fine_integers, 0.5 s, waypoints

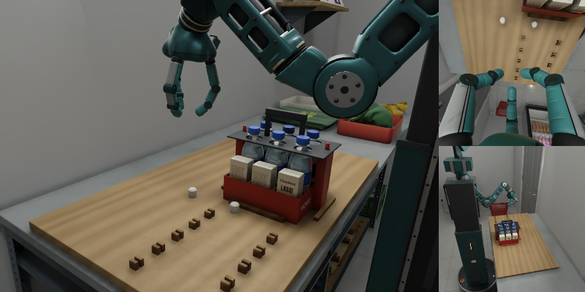R 198 -461 288, 2 -7 -100, 37 93 -6, 37, tips 0 -26 153, 24 14 153, -23 13 153. Base. Camera 689 -18 434, -76 -56 -32, -60 80 3
19800,-46088,28752,5773,30502,-1010,3661,0,-2596,15279,2366,1366,15298,-2298,1327,15252,0,0,0

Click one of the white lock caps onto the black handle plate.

11105,-51826,12707,4133,31075,-171,3628,0,-2593,15284,2395,1360,15329,-2287,1278,15241,-5,0,-1
